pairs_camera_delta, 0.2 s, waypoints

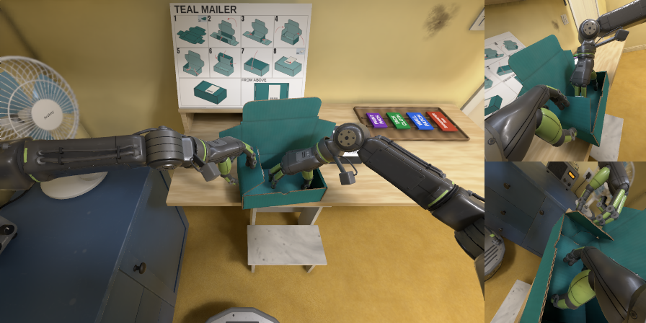R 141 69 649, -3 64 77, -99 -10 5, 73, tips 16 7 125, 23 94 126, 6 94 125, -10 40 66, -21 39 59. L 0 27 566, 34 60 72, -64 71 -29, 45, tips 15 -16 124, 24 -76 125, 6 -77 125, -10 -40 66, -21 -39 60. Base. Head 0 49. Camera 1411, 0 -66 -75

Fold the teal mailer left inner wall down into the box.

R: position x=+5 y=+11 z=+11 rotation rx=+0.0 ry=-1.3 rz=+0.6 grip=+10 thumb thumb_x=-8 thumb_y=-10 thumb_z=-1 index index_x=+0 index_y=+1 index_z=+0 middle middle_x=+0 middle_y=+0 middle_z=+0 ring ring_x=-1 ring_y=+0 ring_z=+1 little little_x=+0 little_y=+0 little_z=+0 | L: position x=+3 y=+2 z=+7 rotation rx=+1.7 ry=+3.8 rz=+7.9 thumb thumb_x=+1 thumb_y=-1 thumb_z=+0 index index_x=+1 index_y=-1 index_z=+0 ring ring_x=+0 ring_y=+0 ring_z=+0 little little_x=+0 little_y=+0 little_z=+0 | base forward=+0 left=+0 turn_left=+0.0
